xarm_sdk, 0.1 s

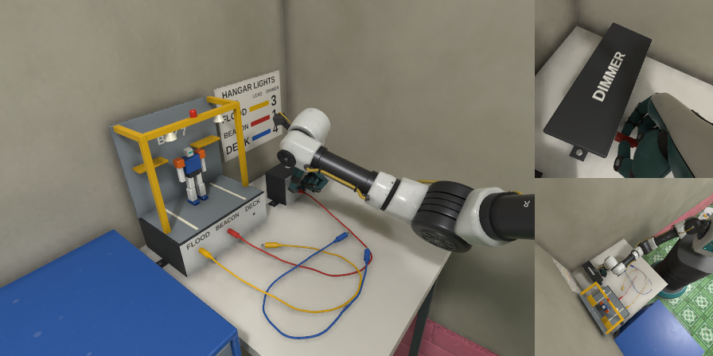R 511 -614 36, 41 16 -90, -42 -84 -35, 0, tips 16 36 105, 19 56 108, 7 45 63, -10 43 56, -22 42 50. Base. Camera 344 109 497, 28 -83 -48, -96 -28 -7
arm.set_servo_cartesian([510.7, -614.4, 35.5, -158.9, -16.2, -33.0])
arm.set_gripper_position(1)
arm.move_thumb(15.7, 35.6, 105.4)
arm.move_index(18.5, 56.1, 107.9)
arm.move_middle(6.6, 45.3, 62.9)
arm.move_ring(-9.7, 42.8, 55.6)
arm.move_little(-22.1, 41.9, 50.5)
base.move(0.0, 0.0, 0.0)

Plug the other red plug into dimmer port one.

arm.set_servo_cartesian([516.4, -615.6, 36.7, -158.8, -16.5, -32.8])
arm.set_gripper_position(0)
arm.move_thumb(20.3, 52.0, 96.4)
arm.move_index(21.8, 38.7, 96.5)
arm.move_middle(6.6, 45.1, 62.2)
arm.move_ring(-9.9, 42.4, 55.8)
arm.move_little(-21.7, 41.7, 50.6)
